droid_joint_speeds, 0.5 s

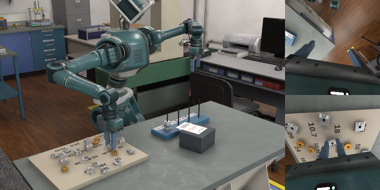R joints 101 113 -112 105 -98 80 -81, 237 -577 40, -1 -1 -100, 96 -28 0, 23. L joints 107 48 -94 118 -75 93 -109, 381 169 209, 0 0 -100, 0 100 0, 110. Torso joints 408. Base. Camera 879 -1665 678, -39 86 -32, 91 41 -1

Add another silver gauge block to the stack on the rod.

[0.10, -0.21, 0.28, 0.31, 0.12, 0.40, 0.52, 0.83, 0.00, 0.00, 0.00, 0.00, 0.00, 0.00, 0.00, 0.00, -0.001, 0.000, 0.000, 0.000]
